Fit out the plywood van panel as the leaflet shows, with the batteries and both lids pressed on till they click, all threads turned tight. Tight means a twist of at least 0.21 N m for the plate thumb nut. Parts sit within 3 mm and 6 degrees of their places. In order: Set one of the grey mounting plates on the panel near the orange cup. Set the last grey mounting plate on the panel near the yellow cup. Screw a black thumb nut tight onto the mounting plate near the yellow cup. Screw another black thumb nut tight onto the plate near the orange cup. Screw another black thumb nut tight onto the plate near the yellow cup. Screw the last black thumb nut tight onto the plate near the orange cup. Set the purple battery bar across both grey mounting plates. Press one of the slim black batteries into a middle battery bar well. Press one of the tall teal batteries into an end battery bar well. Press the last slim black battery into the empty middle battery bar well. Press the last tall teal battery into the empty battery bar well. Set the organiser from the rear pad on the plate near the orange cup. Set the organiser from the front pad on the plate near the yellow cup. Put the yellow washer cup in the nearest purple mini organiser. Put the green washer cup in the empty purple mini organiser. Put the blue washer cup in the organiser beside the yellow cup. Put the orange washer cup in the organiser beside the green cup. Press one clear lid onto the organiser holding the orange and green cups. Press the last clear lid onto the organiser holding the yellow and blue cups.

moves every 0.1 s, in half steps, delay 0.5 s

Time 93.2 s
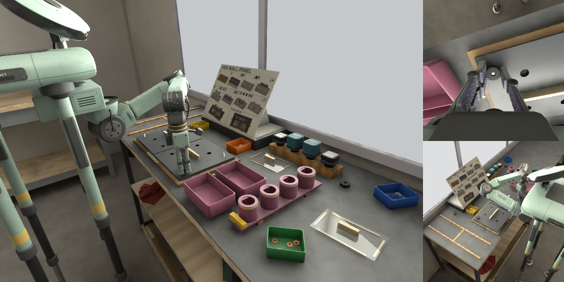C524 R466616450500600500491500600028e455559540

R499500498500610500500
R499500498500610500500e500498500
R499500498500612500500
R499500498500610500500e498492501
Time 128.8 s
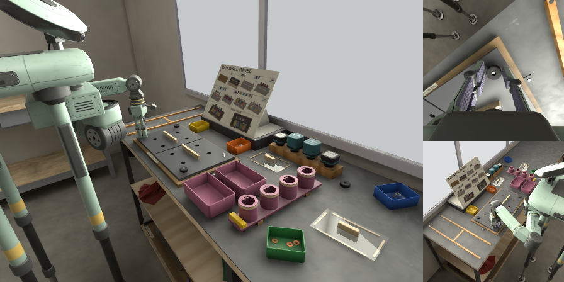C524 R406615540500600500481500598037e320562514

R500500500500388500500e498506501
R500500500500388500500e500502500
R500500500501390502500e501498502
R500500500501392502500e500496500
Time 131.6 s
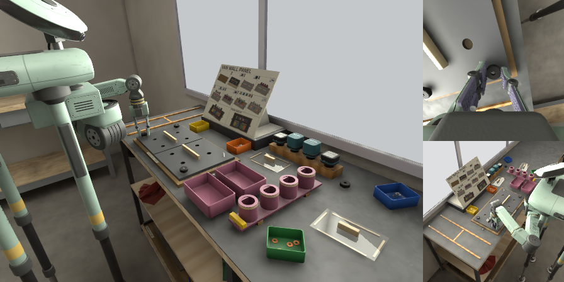C524 R406615540500600500400500497028e320568517

R499500498500610500500e502498499
R499500498500610500500e501506502
R499500498500610500500e499498498
R500500500501610502500e501498502
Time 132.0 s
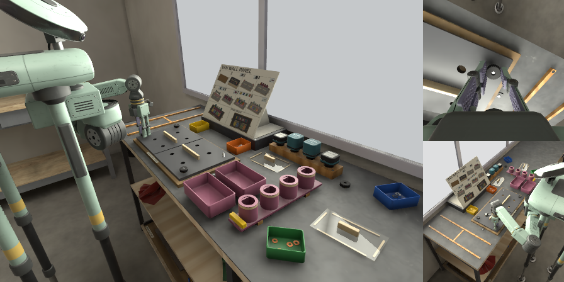C524 R406615540500600500431500572028e320568516

R500500500501610502500e501498502
R500500500500612500500e501504502
R499500498500610500500e499498498
R500500500500612500500e501504502
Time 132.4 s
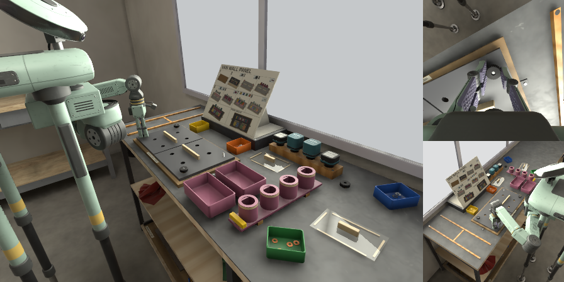C524 R406615540500600500507500600028e320568516

R500500500500612500500e500500500
R500500500500610500500e501504502
R500500500500612500500e499496498
R500500500500612500500e500502500
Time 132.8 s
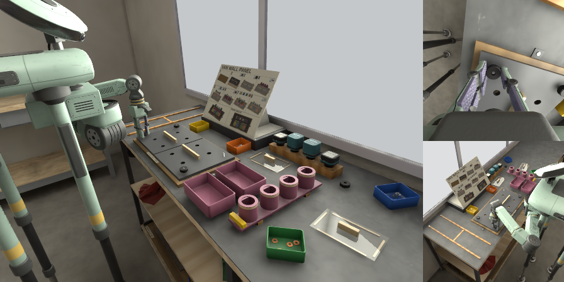C524 R406615540500600500579500562028e320568517

R500500500500610500500e500498500
R500500500500602500500
R500500500500564500500
R500500500500524500500
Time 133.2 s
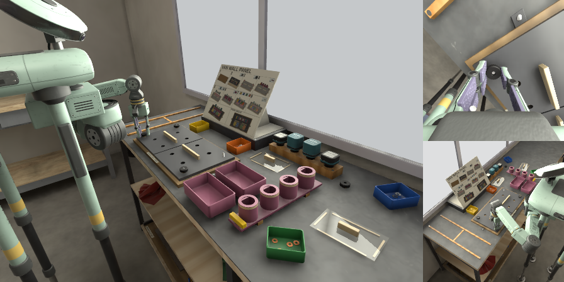C524 R406615540500600500598500483028e320569517

Re498494496
hold
hold
R500500500500500500510
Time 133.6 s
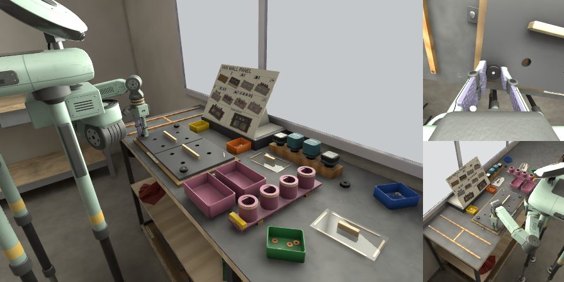C524 R406615540500600500559500419028e320571518

R500500500500500500509
hold
hold
R500500500500492500500
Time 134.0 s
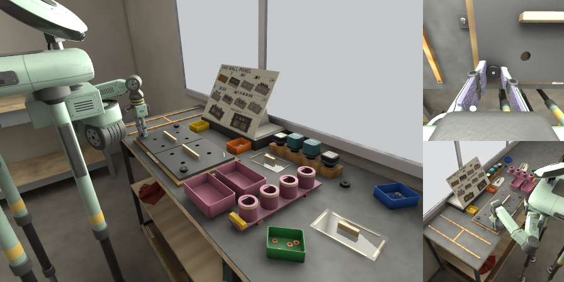C524 R406615540500600500555500416028e320570517

R500500500500452500500
R500500500500410500500
R500500500500394500500
R500500500500390500500e497464484
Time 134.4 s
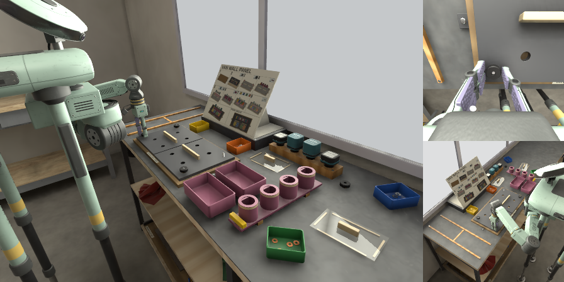C524 R406615540500600500555500416037e320570518

R500500500500390500500e499484492
R500500500500390500500e498504501
R500500500500388500500e496508502
R500500500500388500500e498504501
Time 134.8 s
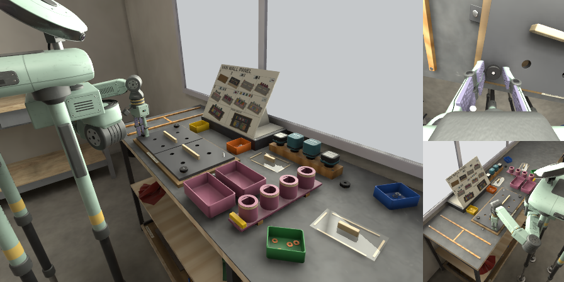C524 R406615540500600500586500449037e320564515

R500500500500388500500e499498498
R500500500500390500500e499498498
R500500500500392500500e499498498
R500500500500390500500e498504501
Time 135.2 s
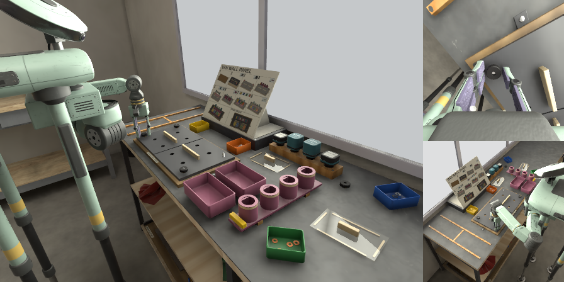C524 R406615540500600500596500529037e320562514

R500500500500388500500e498504501
R500500500500388500500e500500500
R500500500500390500500e499498498
R500500500500388500500e499498498
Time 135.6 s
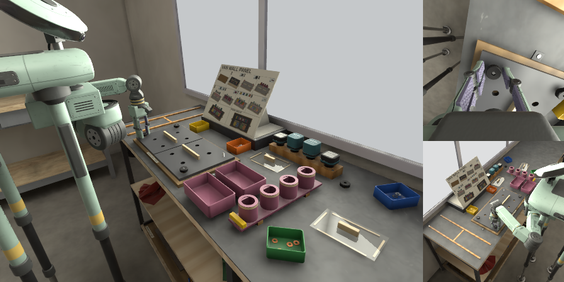C524 R406615540500600500533500594037e320562514

R500500500500390500500e499498498
R500500500500390500500e500500500
R500500500500388500500e501502502
R500500500500388500500e500500500
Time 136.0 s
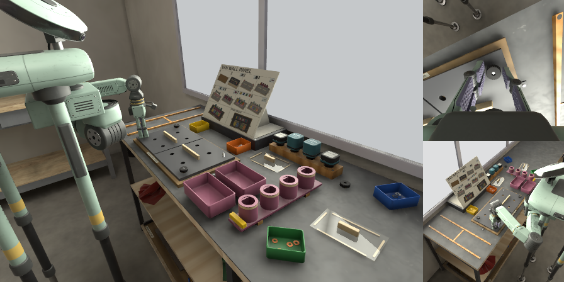C524 R406615540500600500461500592037e320562514

R500500500500390500500e502498499
R500500500500390500500e501504502
R500500500500390500500e502506504
R500500500500398500500e499496498
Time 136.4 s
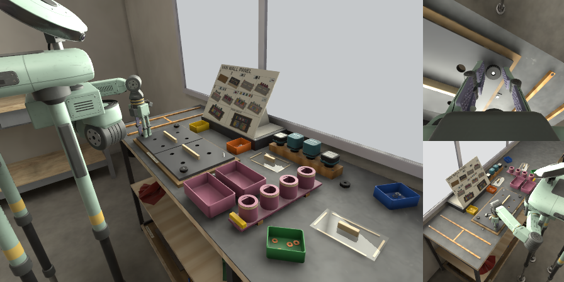C524 R406615540500600500405500532037e320562514

R500500500500436500500
hold
hold
hold
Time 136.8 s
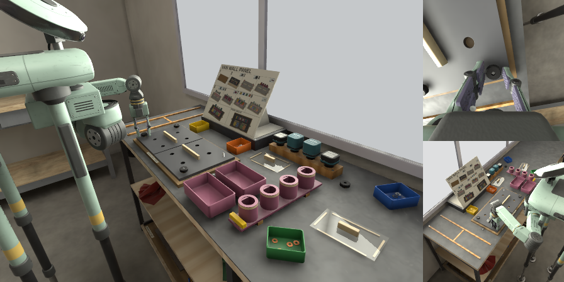C524 R406615540500600500413500451037e320563514

R500500500500500500487
hold
hold
hold
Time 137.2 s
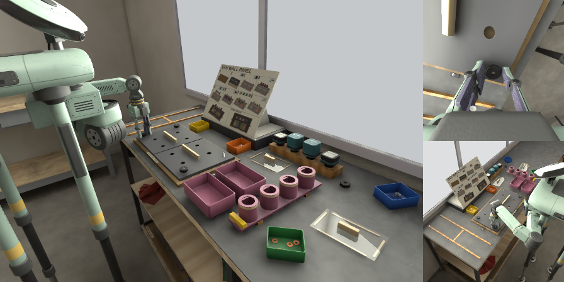C524 R406615540500600500438500422037e320561514

hold
hold
R500500500500500500493
R500500500500500500504
R500500500500526500500
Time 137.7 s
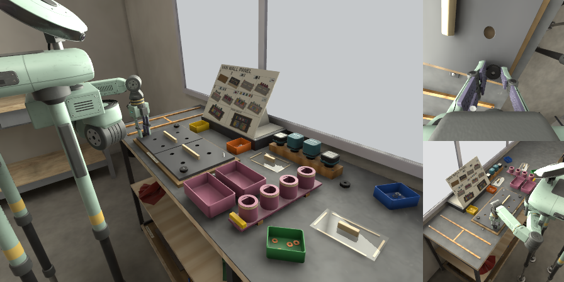C524 R406615540500600500438500422028e320561514

R500500500500570500500
R500500500500598500500
R500500500500608500500e503526512
R500500500500612500500e501516506
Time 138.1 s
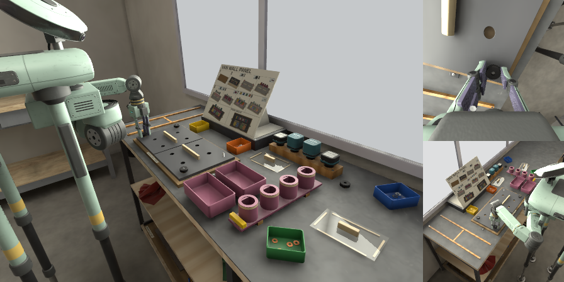C524 R406615540500600500438500422028e320561514

R500500500500610500500e500500500
R500500500500608500500e501504502
R500500500500610500500e502496499
R499500498500610500500e503502501
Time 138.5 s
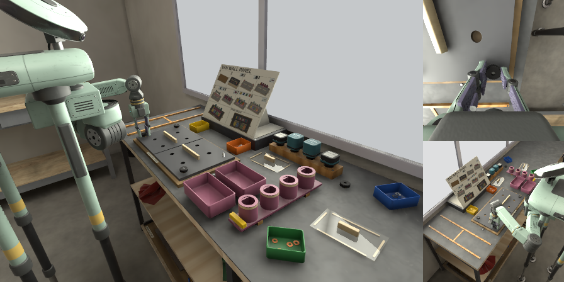C524 R406615540500600500406500466028e320568516

R499500498500610500500e499498498
R499500498500612500500e501506502
R499500498500610500500e502498499
R499500498500610500500e503502501
